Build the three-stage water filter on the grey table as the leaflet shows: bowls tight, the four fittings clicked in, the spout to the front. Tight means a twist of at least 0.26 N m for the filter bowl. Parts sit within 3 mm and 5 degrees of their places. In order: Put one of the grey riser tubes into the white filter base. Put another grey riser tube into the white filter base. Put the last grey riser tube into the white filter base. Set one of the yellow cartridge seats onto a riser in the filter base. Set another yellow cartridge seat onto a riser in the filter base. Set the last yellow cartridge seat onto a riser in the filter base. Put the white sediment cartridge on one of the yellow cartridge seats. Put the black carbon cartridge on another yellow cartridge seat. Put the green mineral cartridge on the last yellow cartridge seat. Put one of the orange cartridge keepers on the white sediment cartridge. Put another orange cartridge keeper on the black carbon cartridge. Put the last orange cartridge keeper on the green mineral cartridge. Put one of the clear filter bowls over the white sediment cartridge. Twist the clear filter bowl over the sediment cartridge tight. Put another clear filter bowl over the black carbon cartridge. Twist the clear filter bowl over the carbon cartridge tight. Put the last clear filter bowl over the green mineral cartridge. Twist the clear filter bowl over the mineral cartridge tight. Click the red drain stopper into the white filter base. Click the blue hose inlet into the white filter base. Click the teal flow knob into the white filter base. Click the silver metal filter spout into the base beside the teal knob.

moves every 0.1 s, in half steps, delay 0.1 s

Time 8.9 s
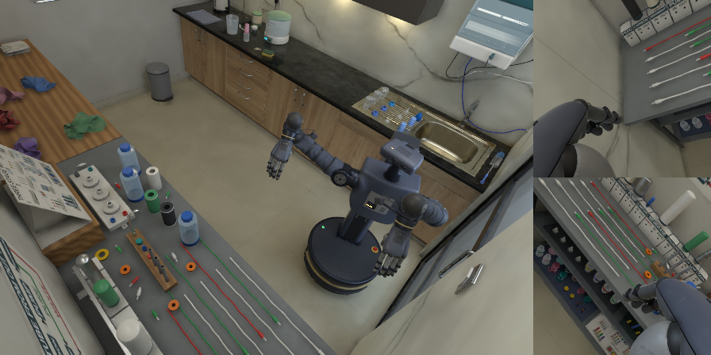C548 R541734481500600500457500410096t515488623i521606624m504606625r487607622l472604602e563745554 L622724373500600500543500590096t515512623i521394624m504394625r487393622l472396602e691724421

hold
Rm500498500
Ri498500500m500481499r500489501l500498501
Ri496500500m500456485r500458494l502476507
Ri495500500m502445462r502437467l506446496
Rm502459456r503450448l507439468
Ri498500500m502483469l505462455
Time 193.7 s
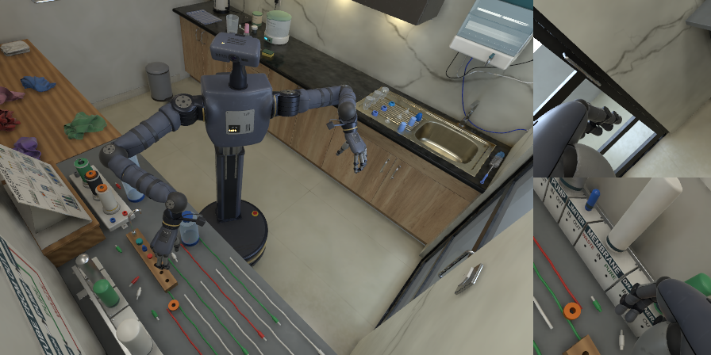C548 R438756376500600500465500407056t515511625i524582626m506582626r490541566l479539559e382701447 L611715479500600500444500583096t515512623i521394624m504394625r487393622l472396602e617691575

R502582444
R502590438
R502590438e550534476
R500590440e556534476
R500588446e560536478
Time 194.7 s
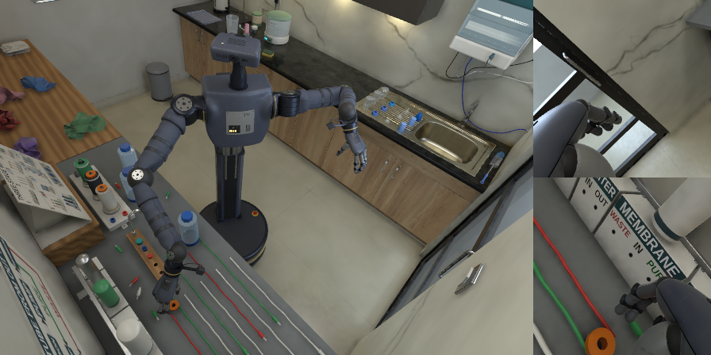C548 R439793353500600501465501406056t515511625i524582626m506582626r490541566l479539559e403716439 L611715479500600500444500583096t515512623i521394624m504394625r487393622l472396602e617691575

hold
R500512500
R502524500
R502530500
R502528498
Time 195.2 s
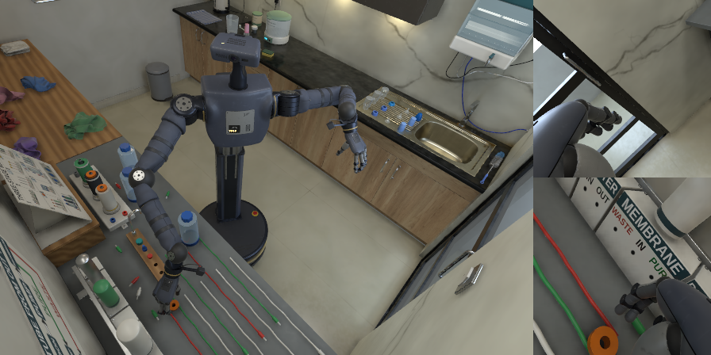C548 R439797354500600500465500406056t515511625i524582626m506582626r490541566l479539559e405719439 L611715479500600500444500583096t515512623i521394624m504394625r487393622l472396602e617691575

R500526500
R500524502498498502500
R500514500
R498504500500500500500
hold
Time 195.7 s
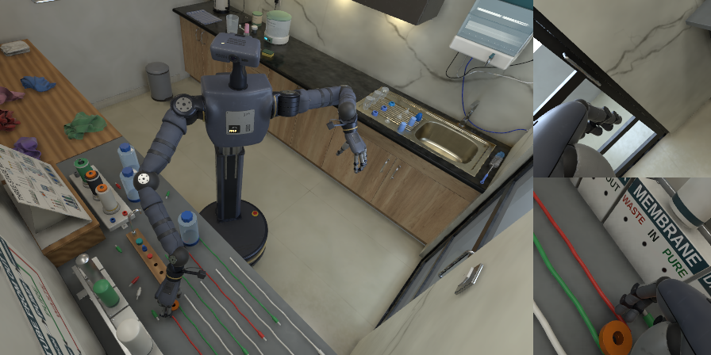C548 R439802353499600500466500406056t515511625i524582626m506582626r490541566l479539559e408721439 L611715479500600500444500583096t515512623i521394624m504394625r487393622l472396602e617691575

hold
Rt500504500i500496500m500495500
R502500500i500495500
Rt500504500i500495500m500494500
Rt500504500i500495500m500494500
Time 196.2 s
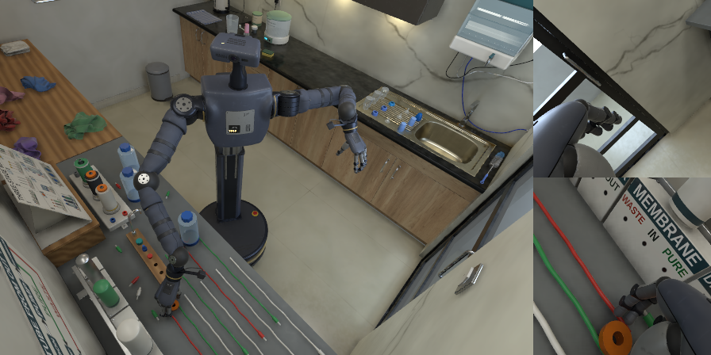C548 R439802353500600500465500406048t515515625i524578626m506577626r490541566l479539559e408721439 L611715479500600500444500583096t515512623i521394624m504394625r487393622l472396602e617691575

Rt500504500i500494500m500494500
Rt500504500i500494500m500494500
Rt500505500i500494500m500494500
Rt500505500i500494500m500494500
Rt500501500i500494500m500499500
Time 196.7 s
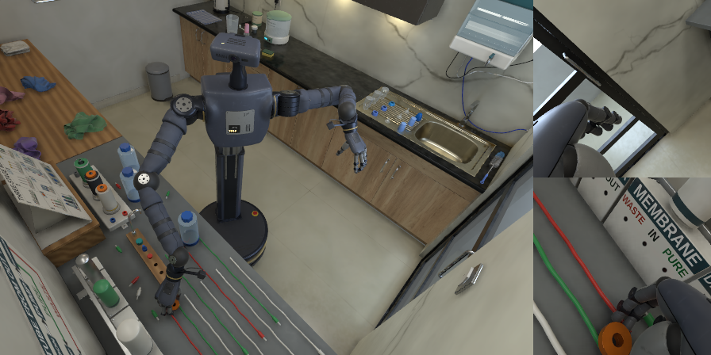C548 R439802353500600500465500406034t515520625i524569626m506569626r490541566l479539559e408721439 L611715479500600500444500583096t515512623i521394624m504394625r487393622l472396602e617691575

Ri500494499m500500499
Rt500506499i499498500m500496499
Rt501512498i499497499m500494498r500500498l500500498
R500496500t501511498i499498499m500495499r500500497
R500480500t501511498i499497498l501500497
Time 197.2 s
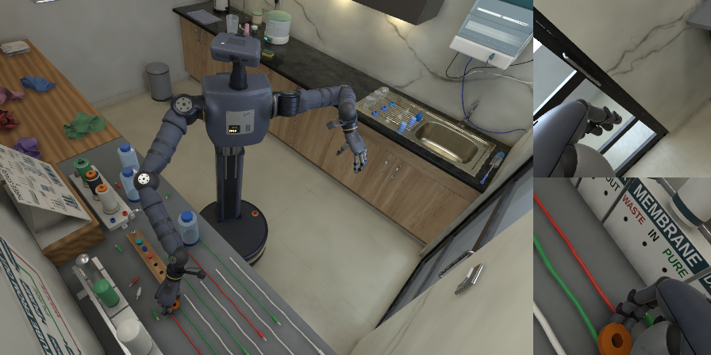C548 R439802354500600500465500406032t515520625i524567626m506568626r490541564l479539558e408721439 L611715479500600500444500583096t515512623i521394624m504394625r487393622l472396602e617691575

R498458502i499496499m500495498r500500497
R490434512r500500497l501501498e456464504
R482418522i500495499l500500498e440454510
R470416534t500511498m500494498r500500497l500500498e430454520
R464418544t500512498i499494499l500500498
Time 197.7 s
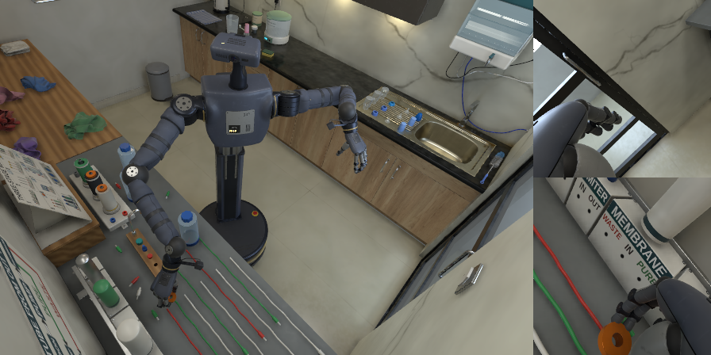C548 R436784358500600499465499406032t515521625i524568625m507568625r490541560l479539555e395712441 L611715479500600500444500583096t515512623i521394624m504394625r487393622l472396602e617691575

R462420548t500513498m499493498r500501497l500501498
R462420550l500501498
R464420550l500501498
R464420552r499501498
R464420550
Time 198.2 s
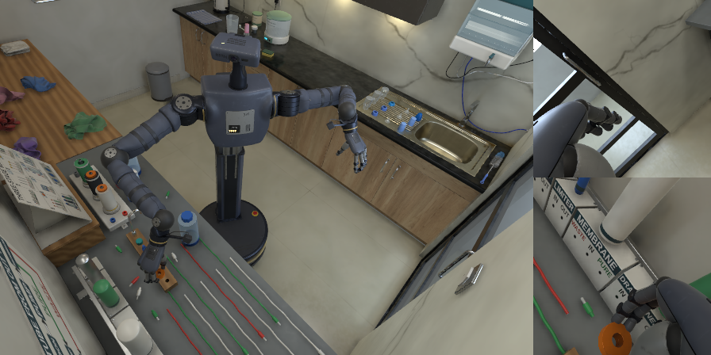C548 R424760373500600499465499406032t515521625i524568626m506568626r490542557l479541551e377701452 L611715479500600500444500583096t515512623i521394624m504394625r487393622l472396602e617691575

R466424550
R470432544e462462538
R474448538
R480474528
R488498520
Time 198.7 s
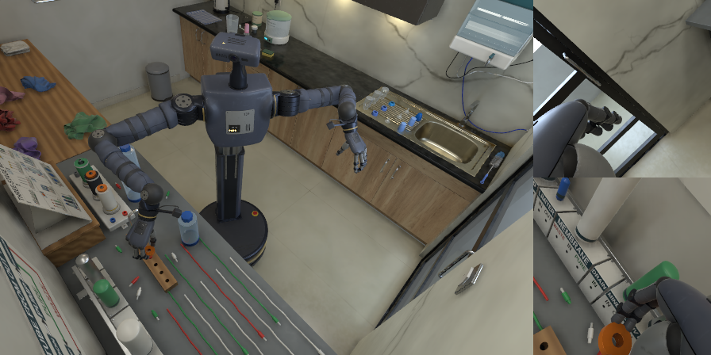C548 R418747383500600499465499406032t515521625i524568626m506568626r490542556l478541551e367693462 L611715479500600500444500583096t515512623i521394624m504394625r487393622l472396602e617691575

R494506510
hold
hold
hold
hold
B500500495
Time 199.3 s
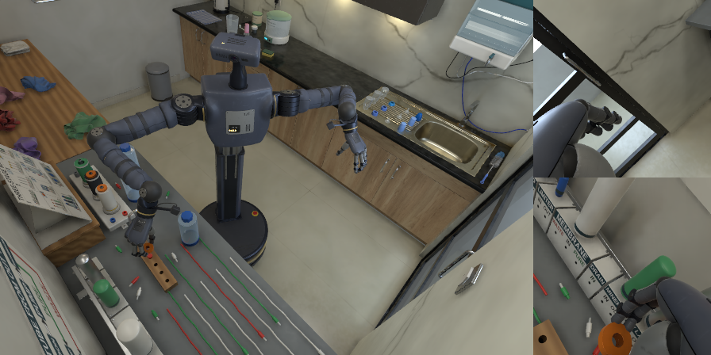C548 R417748384500600500465500406032t515521625i524568626m506568626r490542556l478541551e366693463 L611715479500600500444500583096t515512623i521394624m504394625r487393622l472396602e617691575

B500500485
B500500473
R496500500 L498500498 B500500463
B500500454
R496500502 L496498498 B500500446
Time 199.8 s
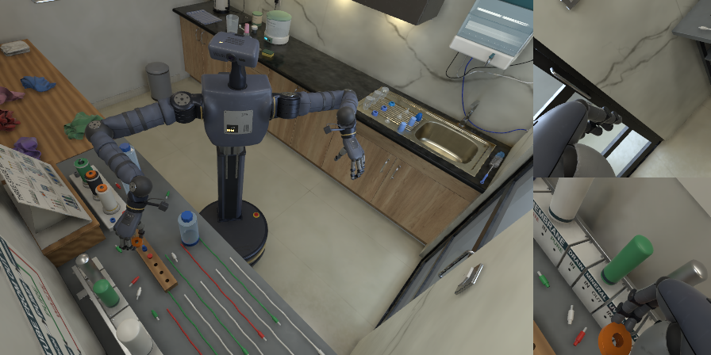C548 R400747392500600500455500411032t515521625i524568626m506568626r490542556l478541551e358693477 L603715465500600500453500588096t515512623i521394624m504394625r487393622l472396602e620691560

B500500439
B500500432
L500500500 B500500427
B500500424
B500500423
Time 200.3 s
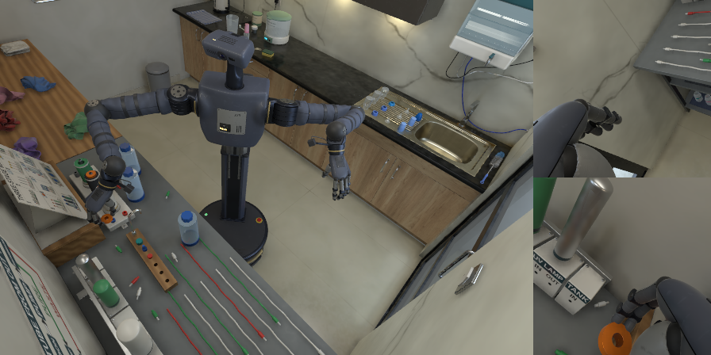C548 R360747424500600500431500428032t515521625i524568626m506568626r490542556l478541551e346693512 L576715434500600500481500598096t515512623i521394624m504394625r487393622l472396602e620691523

R500500502500502500500 B500500422
R500500502 B500500423
B500500426
B500500430
B500500436
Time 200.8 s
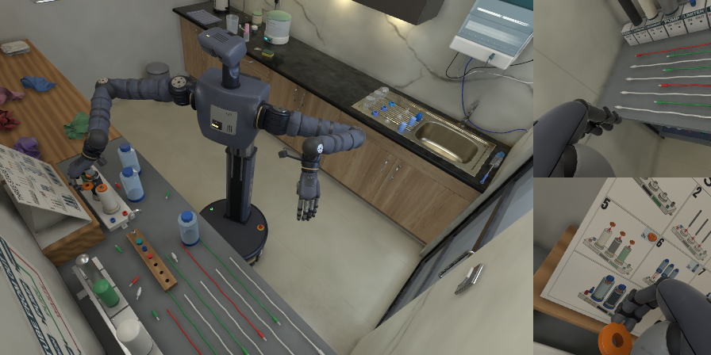C548 R333748464500600500413500451032t515521625i524568626m506568626r490542556l478541551e344693553 L543715412500600500509500600096t515512623i521394624m504394625r487393622l472396602e610691485

B500500443
B500500451
R502498498 B500500459
B500500469
L502500500 B500500480
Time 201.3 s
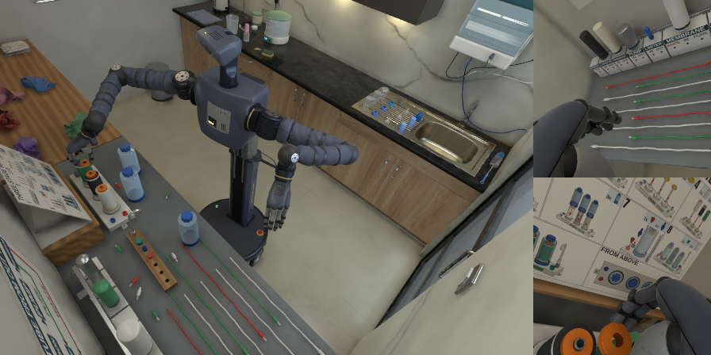C548 R323748487500600500407500464032t515521625i524568626m506568626r490542556l478541551e348693578 L523715405500600500524500597096t515512623i521394624m504394625r487393622l472396602e598691464

R502500498 L504500500 B500500491
R502500496500498500500
hold
hold
L500500502
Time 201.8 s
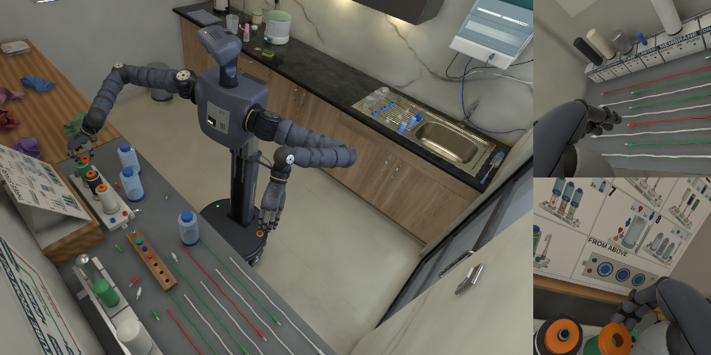C548 R322748489500600500406500465032t515521625i524568626m506568626r490542556l478541551e349693580 L521715404500600500526500597096t515512623i521394624m504394625r487393622l472396602e597691462

Rt499513497r500501500l500501500 L500500502
hold
hold
R488502508
R472506518
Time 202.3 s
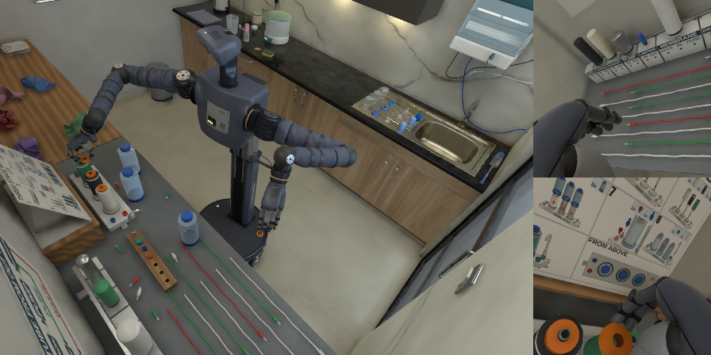C548 R320748491500600500406500465032t514521624i523567626m506568626r490543556l478542551e349693580 L521715405500600500526500597096t515512623i521394624m504394625r487393622l472396602e597691462

R458508530500502500500
R452512536
R458516530500502500500
R472516520t502513498
R488510510
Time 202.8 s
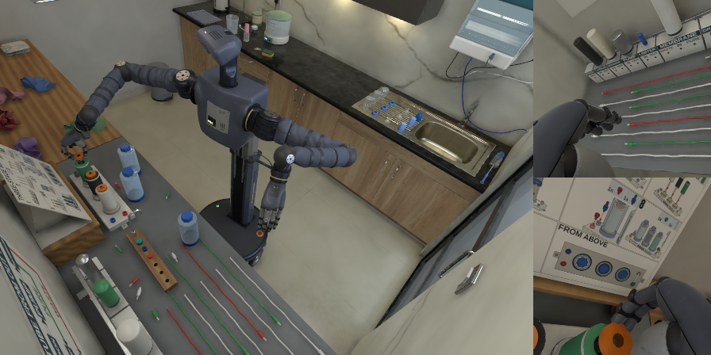C548 R310752498500600500406500467032t514521624i523567626m506568626r490543556l478542551e350693585 L521715405500600500526500597096t515512623i521394624m504394625r487393622l472396602e597691462

hold
hold
hold
hold
hold
R498510498
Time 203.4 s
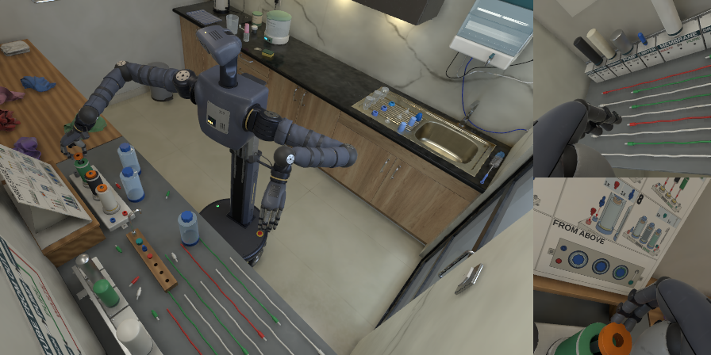C548 R310752498500600500406500466032t514521625i524568626m506568626r490543556l478542551e351693585 L521715405500600500526500597096t515512623i521394624m504394625r487393622l472396602e597691462

R498520496
R498526498
R498526500
R500526502
R500524500
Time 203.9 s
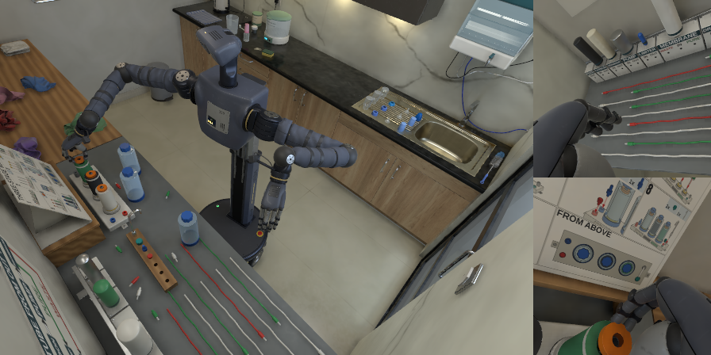C548 R310759498500600500406500466032t514521625i524568626m506568626r490543556l478542551e350695584 L521715405500600500526500597096t515512623i521394624m504394625r487393622l472396602e597691462

R500514500
hold
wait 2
Rt500506499i500497499m500496499
R500502500t500501500i500501500m500499500
R500500500t500498500i500502500m500502500
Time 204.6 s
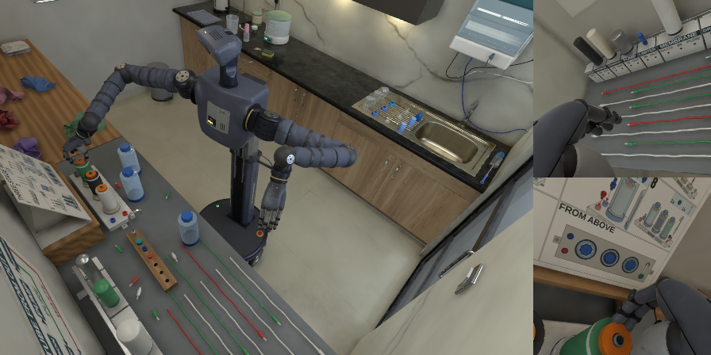C548 R310760498500600500406500466033t514520625i524568626m506568626r490543556l478542551e350695584 L521715405500600500526500597096t515512623i521394624m504394625r487393622l472396602e597691462

R500498500t500498500i500503500m500503500
R500486500t500497500i500504500m500504500
R500472500t500493500i500510500m500509500r500499502l500499501
R504456500500498500500t501487500i500516500m500516500r500498504l501498505
R508446498500494500500t501491500r500499503l500499503
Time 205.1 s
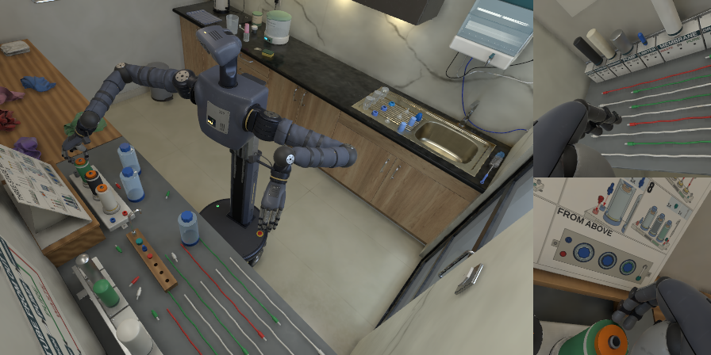C548 R310756497500600500406500466047t514514625i524576626m506576626r490542557l478541552e351694585 L521715405500600500526500597096t515512623i521394624m504394625r487393622l472396602e597691462

R516458496500484500500r500499506l501498503
R524476492500476500500l501498503
R530490490500470500500m501500500r500499505
R534496488500464500500r500500502
R538500488500462498500r500500502l500500501
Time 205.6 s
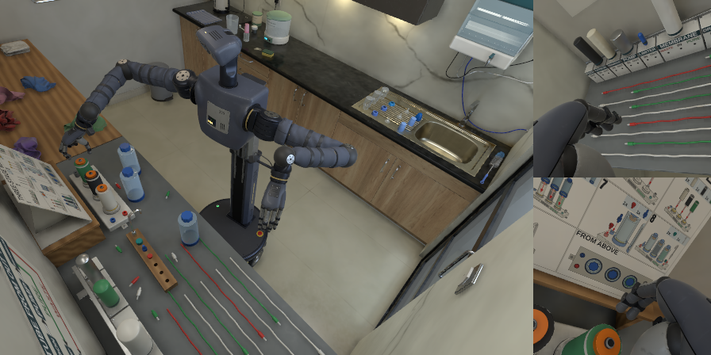C548 R316748496499600500415500448064t515507625i524586626m506586626r490540565l479538558e352692588 L521715405500600500526500597096t515512623i521394624m504394625r487393622l472396602e597691462

R538498490500464498500
R536498490500464500500l500501501
R536500490498462500500
R536500490498462500500l500501501
R536498490500464500500
